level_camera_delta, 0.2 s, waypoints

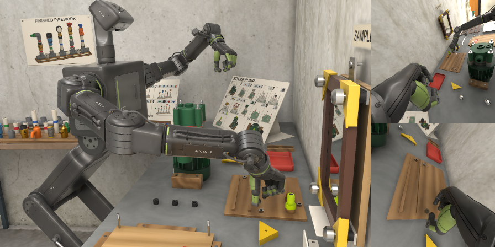R 188 450 829, 0 100 0, 61 0 79, 12, tips 17 28 106, 18 66 108, 7 43 74, -10 40 66, -21 39 60. L 144 150 1369, -9 97 -24, -57 15 81, 8, tips 18 -30 106, 18 -64 108, 6 -43 74, -10 -40 66, -22 -39 60. Base. Camera 487, -1 25 97, 100 5 0

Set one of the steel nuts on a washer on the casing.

R499517500500499500501t500500500i500500500m500500500r500500500l499500500 L500500500500500500501t500500500i500500500m500500500r500500500l500500500 B500500500
